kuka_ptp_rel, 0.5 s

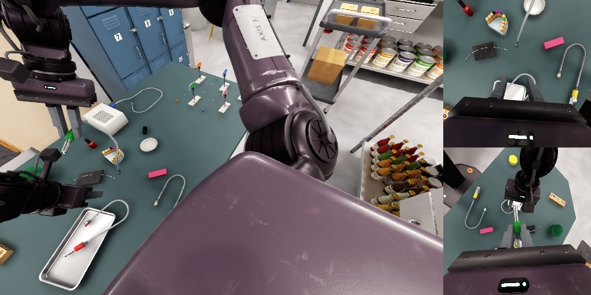R joints 122 39 -106 93 -69 42 19, 514 -87 322, -3 46 -89, 72 63 31, 15. L joints 93 29 -94 103 -68 -7 97, 503 4 144, 24 -28 -93, -90 -42 -10, 42. Torso joints 612. Base. Camera 92 -59 611, 29 -49 -83, -86 -51 0

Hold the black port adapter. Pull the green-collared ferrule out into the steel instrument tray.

R: PTP_REL {A1 -0.08, A2 -0.09, A3 -0.13, A4 -0.30, A5 0.02, A6 0.10, A7 -0.23}
R: GRIP(0.0)
L: PTP_REL {A1 -0.04, A2 -0.18, A3 -0.05, A4 -0.34, A5 0.03, A6 0.08, A7 -0.14}
SET_base({forward -44.3, left 68.1, turn_left -0.10})
